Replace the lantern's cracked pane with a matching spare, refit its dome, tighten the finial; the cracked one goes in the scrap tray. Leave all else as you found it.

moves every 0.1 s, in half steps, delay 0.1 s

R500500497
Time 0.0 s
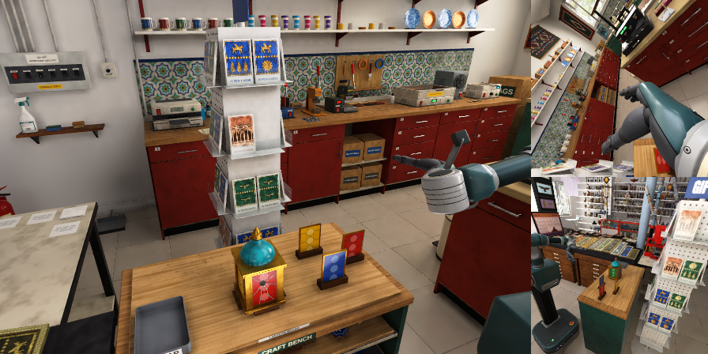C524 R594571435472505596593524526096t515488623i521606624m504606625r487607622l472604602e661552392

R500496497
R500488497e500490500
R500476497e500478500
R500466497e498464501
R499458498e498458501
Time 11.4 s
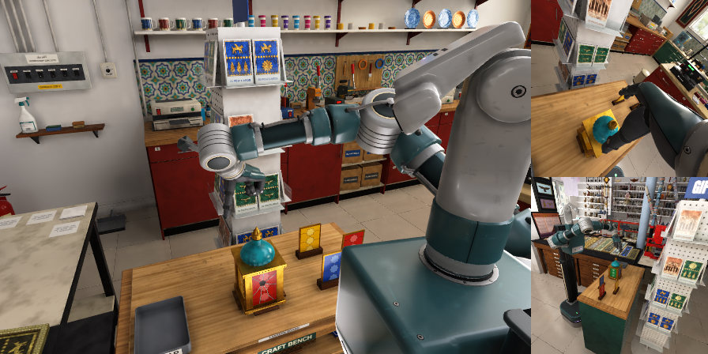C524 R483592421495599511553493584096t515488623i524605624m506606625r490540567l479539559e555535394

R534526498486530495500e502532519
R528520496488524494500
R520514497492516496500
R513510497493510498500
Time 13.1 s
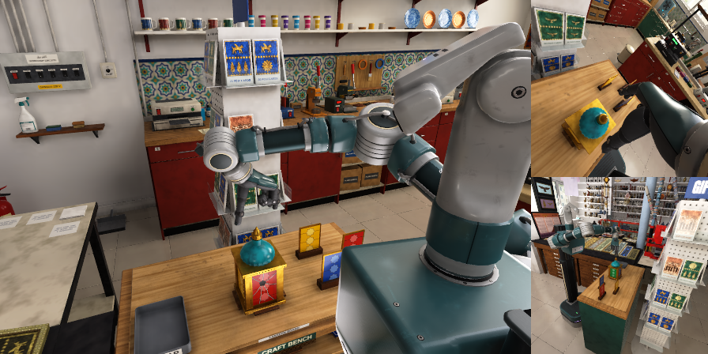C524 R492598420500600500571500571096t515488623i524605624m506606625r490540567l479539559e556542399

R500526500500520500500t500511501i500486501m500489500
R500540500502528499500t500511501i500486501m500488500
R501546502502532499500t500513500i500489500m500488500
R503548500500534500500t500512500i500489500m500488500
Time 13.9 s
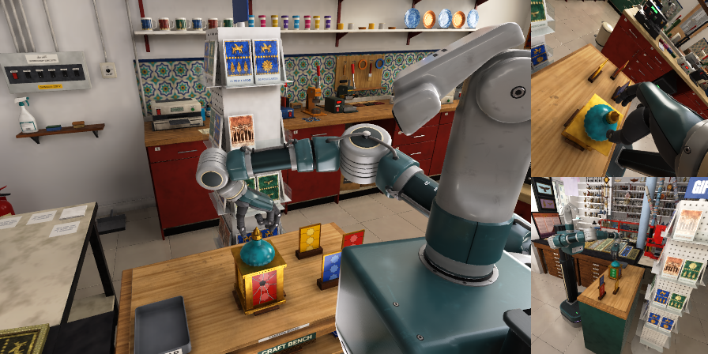C524 R492612421500600500591500542054t515512624i524579626m506582625r490540567l479539559e549554400

Rt500502500i500496500m500495500
Rt500502500m500497500
Rt500507499i499495499m500494499r500500499
Rt500501500i500497500m500498500
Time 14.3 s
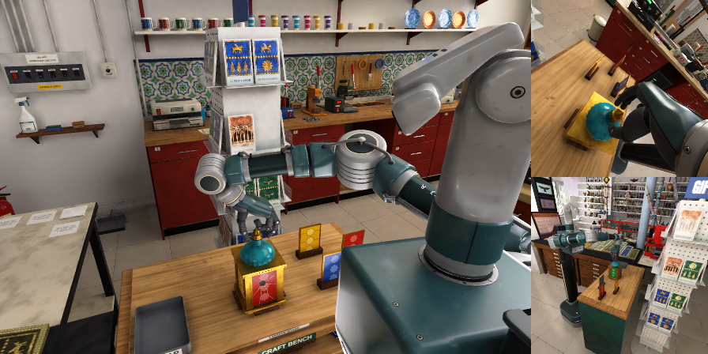C524 R492615421501600500593500536040t515519624i524573626m506574625r490540567l479539559e548556400

Rt500504500i500495500m500495500
R503498498t500503500i500496500m500496500l500500501
Rt500504500i500495500m500495500
Rt500504500i500495500m500495500
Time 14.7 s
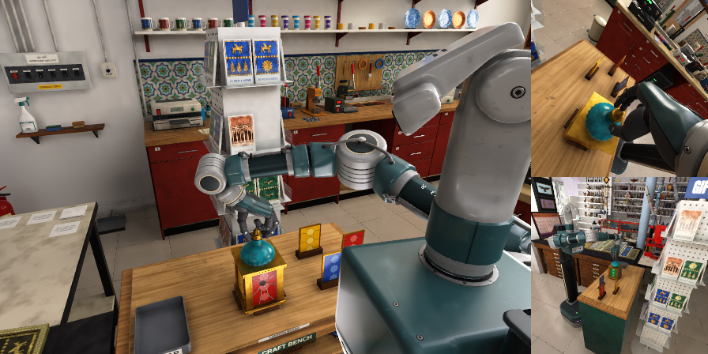C524 R492615421500600500593500536030t515524624i524568625m506569625r490540566l479539559e548556400

Rt500504500i500495500m500496500
Rt500499500i500495500m500495500
Rt500498500i500499500m500495500
Rm500495500
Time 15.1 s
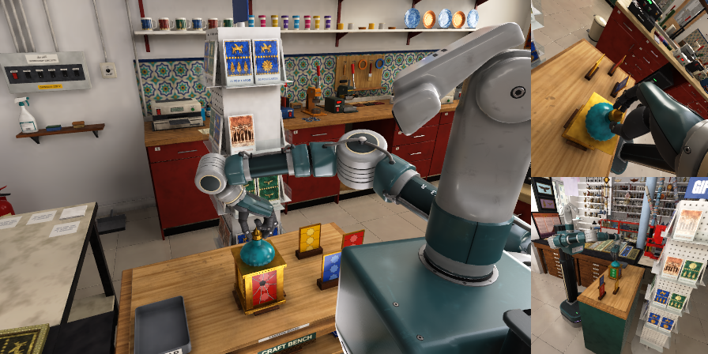C524 R492615421500600500593500536024t515526624i524564626m506564625r490540566l479539560e548556400

Rt500504499i500496499m500499499
Rt501515496i499491497m500495497r500500498l500500498
Rt501518496i499490497m500494497r500500497l501500497
R500500497501498502500t502519495i498489497m500492497
R502498499500486500500t502519495i498489497m500491497r500500497l501501497
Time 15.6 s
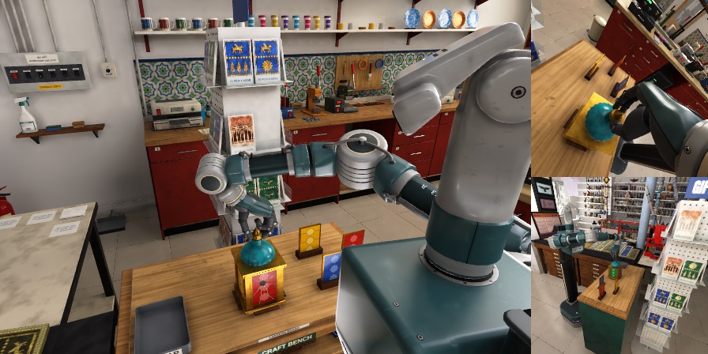C524 R492615421500600500593500536021t515526624i524563625m506561625r490540564l479539558e548556400

R502498499500468500500m500491496r500500497e517502512
R502500499500450500500l500500498
R502500499500436500500r500500497l500500498e540500525
R502500499500416500500
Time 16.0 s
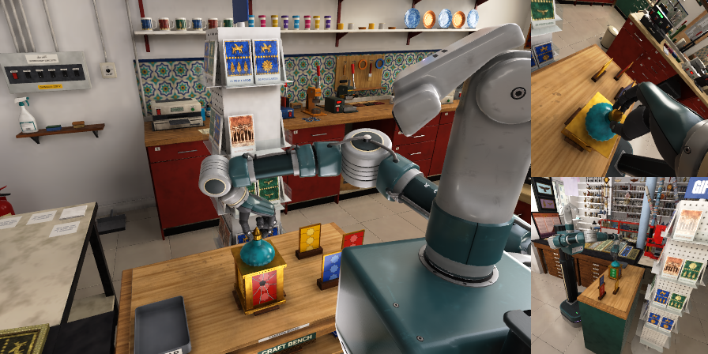C524 R492615421500600500584500554020t515527624i524563626m506561625r491540561l479540555e552555402

R499500498500400500500m499493497r500501497l500501498e570496534
R500500497500392500500t502520494i498488496m499492497l500501498e586508539
R500500497500390500500t501519495l500501498e593526541
R500500497500390500500t501520494m500492496r499501499l500501498e599536539
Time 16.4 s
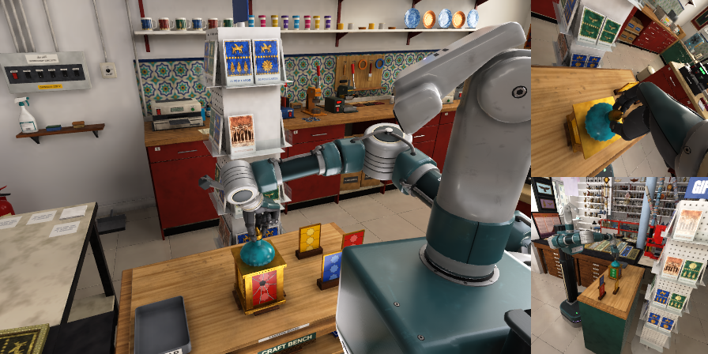C524 R492615421500600500533500594020t516527624i524563626m506561625r491541558l479541553e565555409

R499500496500390500500t501523493i497486495m500491496r499501499
R499500496500390500500t502525491i497485494m500489495
R501500494499390498500t502526491i497484494r500501499
R502500496499392498500i497483494
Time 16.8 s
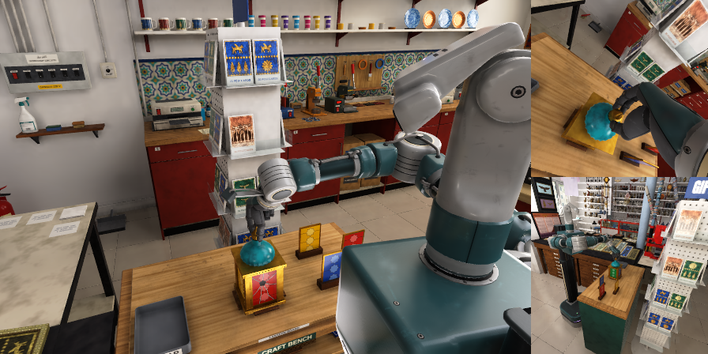C524 R492615421500600500457500590019t516528624i524563626m506561625r490542557l478541551e585561415

R502500496497396500500m500488494r500502499e563532506
R501500494498402501500
R501500494498406501500
R501500494497408500500
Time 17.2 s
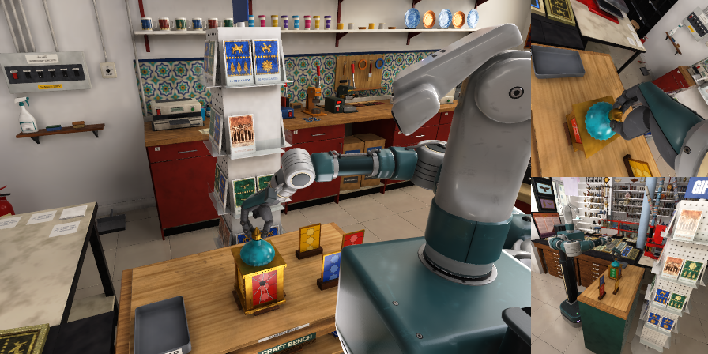C524 R492615421500600501407500538019t516529624i524564626m506562625r490543556l478542551e597567417

R503500495496408498500
R503500495499406498500e460538504
R503500495499400498500
R503500495498392497500
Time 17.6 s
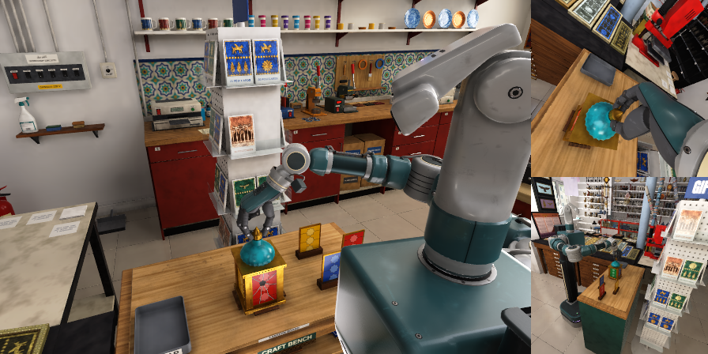C524 R491615421500600501403500474019t515529624i524564626m506562625r490543556l478542551e595576417

R503500495498388497500e398514486
R505500493498388497500
R506500495498388497500
R506500495498394497500
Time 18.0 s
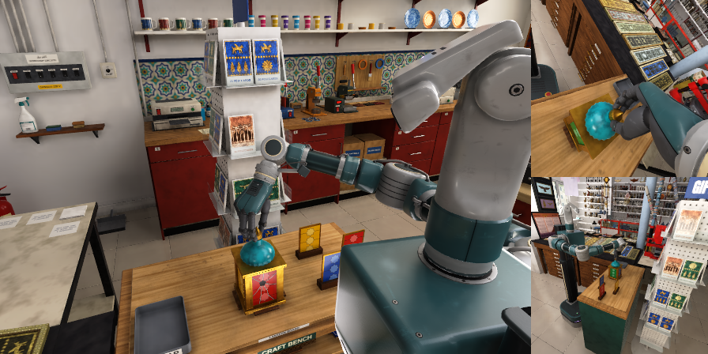C524 R491615421499600501448500414019t515529624i524564626m506562625r490543556l478542551e576579415

R506500495498432497500
R506498498500472497500
Re493446495
hold
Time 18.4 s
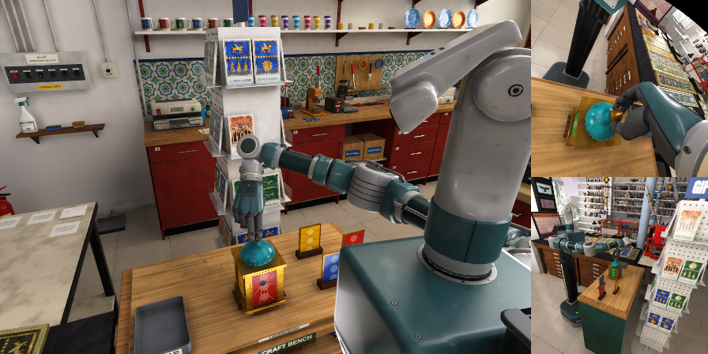C524 R491615421499600500496500400019t515528624i524563626m506561625r490543556l478542551e560577410

R507498499
hold
R506498498499502498500
hold
Rt504520494i498487496m499491497
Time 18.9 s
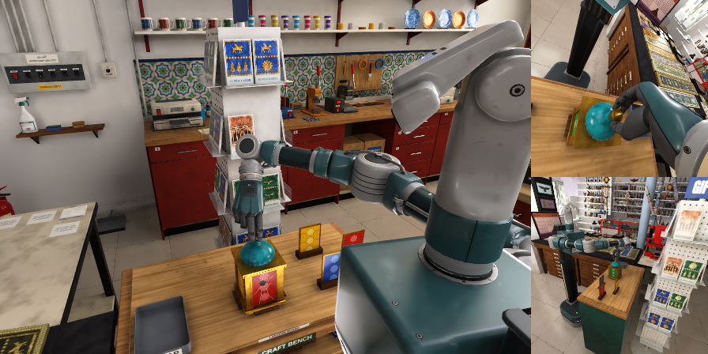C524 R491615421499600500496500400019t514528624i524563626m506561625r490543556l478542551e560570410

R506498498499502498500t501507499i499496499m500497499
R506498498499506498500t500499500i500501500m500501500
R504500499499520498500t500499500i500501500m501501500
R504500499500536500500t500499500i500502500m500502500
R504498499500570500500t501498500i500502500m500502500e578500528
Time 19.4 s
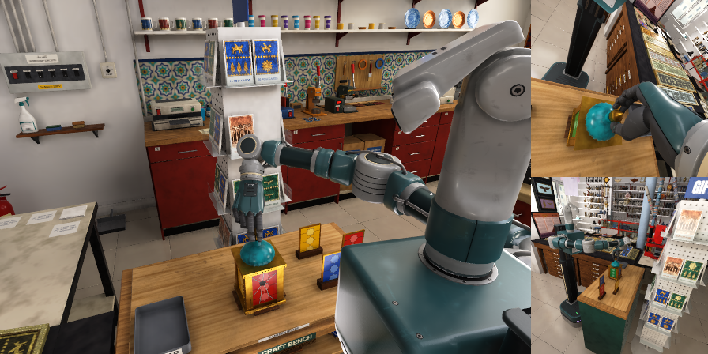C524 R491615421500600500491500400023t513526624i524564626m506563625r490543556l478542551e562570410

R503498498500600500500t501495500i499507500m500506500r500499501l500499501
R503498498500616500500i499507499m500507499r500499502l501497503e619480526
R500498497498618501500t501498500i499505499m500507499r500498506l500498505
R499496496497614502500m500503500r500499504e591450502
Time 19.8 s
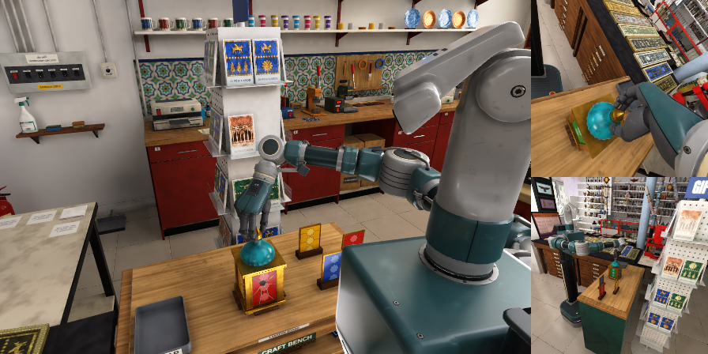C524 R492615421500600502436502423033t514522624i524570626m506569625r490543557l478540552e581569416

R498496494497608502500r500498506l500500503e567418488
R498496497498598501500i500499500m500499500r500499505
R498498497498586501500m500499500l501500502e508388465
R498500497500578503500
